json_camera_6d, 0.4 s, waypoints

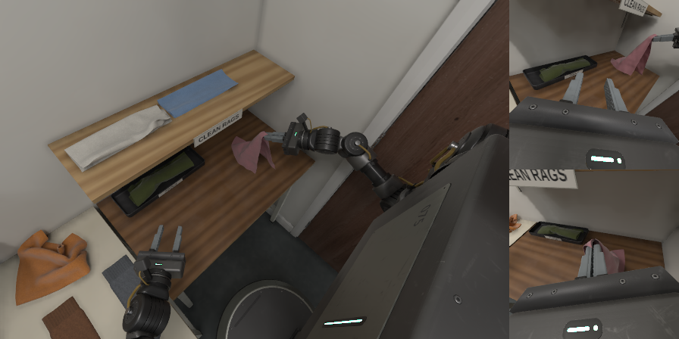R 49 -119 868, -89 -14 43, 35 -82 45, 2. L -235 171 671, -1 -69 72, 99 9 10, 40. Camera 868, 13 -56 -82
{"right": {"position": [0.049, -0.119, 0.868], "rotation": [-0.295, -0.549, -0.782, 0.347, -0.824, 0.448], "gripper": 0.002}, "left": {"position": [-0.235, 0.171, 0.671], "rotation": [0.132, -0.716, -0.685, 0.991, 0.085, 0.102], "gripper": 0.040}}

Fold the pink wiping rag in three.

{"right": {"position": [0.030, -0.118, 0.814], "rotation": [-0.192, -0.335, -0.923, 0.191, -0.935, 0.300], "gripper": 0.000}, "left": {"position": [-0.235, 0.171, 0.671], "rotation": [0.132, -0.716, -0.685, 0.991, 0.085, 0.102], "gripper": 0.040}}
